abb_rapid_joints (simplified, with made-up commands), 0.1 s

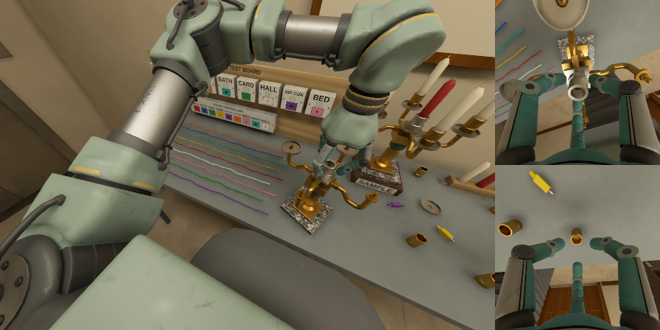R joints 111 77 -107 107 -121 112 -61, 410 -460 93, 1 0 -100, -59 -81 0, 45, tips 0 -31 146, 26 15 147, -27 15 147. L joints 115 11 -92 99 -101 109 -37, 416 -23 210, 0 0 -100, 1 -100 0, 41, tips 0 28 146, 24 -14 147, -25 -14 147. Torso joints 323. Base. Camera 97 32 498, 61 30 -73, 44 -90 0
T_ROB_R: MoveAbsJ [111.4,77.0,-107.4,106.8,-121.4,111.5,-61.3], v10, fine, tool0;
T_ROB_R: g_MoveTo 45.4;
T_ROB_R: Set_thumb [0.0,-30.8,146.2];
T_ROB_R: Set_index [26.4,15.3,146.9];
T_ROB_R: Set_middle [-26.7,15.5,146.7];
T_ROB_L: MoveAbsJ [114.6,10.8,-91.6,98.7,-100.7,108.7,-37.1], v10, fine, tool0;
T_ROB_L: g_MoveTo 40.5;
T_ROB_L: Set_thumb [0.0,28.1,146.1];
T_ROB_L: Set_index [24.5,-13.9,146.9];
T_ROB_L: Set_middle [-24.9,-14.0,146.6];
Set_torso [323.2];
Set_base [0.0,0.0,0.0];

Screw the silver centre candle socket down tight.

T_ROB_R: Set_thumb [0.0,-31.0,146.3];
T_ROB_R: Set_index [26.7,15.4,147.0];
T_ROB_R: Set_middle [-26.7,15.7,146.7];
T_ROB_L: MoveAbsJ [114.6,10.8,-91.6,98.8,-100.7,108.7,-36.8], v10, fine, tool0;
T_ROB_L: g_MoveTo 26.9;
T_ROB_L: Set_thumb [0.0,22.1,146.1];
T_ROB_L: Set_index [17.5,-10.4,145.9];
T_ROB_L: Set_middle [-18.9,-10.5,145.6];
Set_base [0.0,-0.1,0.0];
